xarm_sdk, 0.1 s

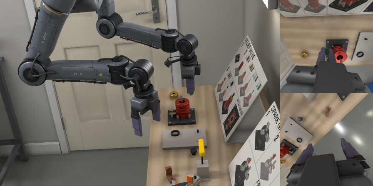R 221 -270 183, 0 0 -100, -57 -82 0, 94. L 382 94 107, 1 0 -100, -20 -98 0, 13. Base. Camera 366 -1561 1043, -11 87 -49, 99 6 -11
right.set_servo_cartesian([220.8, -269.6, 182.6, -179.9, 0.1, -35.0])
right.set_gripper_position(850)
left.set_servo_cartesian([381.9, 93.7, 107.1, 179.8, -0.3, -11.5])
left.set_gripper_position(118)
base.move(0.0, 0.0, 0.0)

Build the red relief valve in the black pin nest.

right.set_servo_cartesian([220.8, -269.8, 182.5, -179.9, 0.1, -35.0])
left.set_servo_cartesian([362.5, 61.5, 137.3, 179.8, -0.1, -11.5])
left.set_gripper_position(74)
base.move(0.0, 0.2, 0.0)
